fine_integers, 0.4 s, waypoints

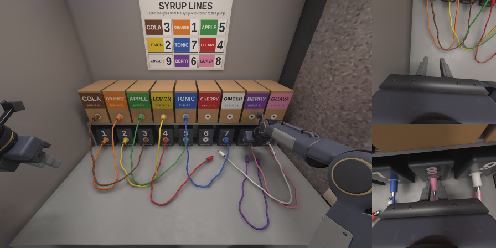R 645 -322 57, 63 0 -77, 0 -100 0, 16. L 340 387 218, 43 0 -90, 0 -100 0, 30. Base. Head 0 31. Camera 59 1 516, 86 0 -52, 0 -100 0
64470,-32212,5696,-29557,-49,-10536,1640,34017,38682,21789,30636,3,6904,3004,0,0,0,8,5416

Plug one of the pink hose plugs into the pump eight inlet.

66018,-32179,5714,-29518,-23,-10723,0,33981,38679,21805,30636,5,6879,3004,0,-1,1,-4,5437
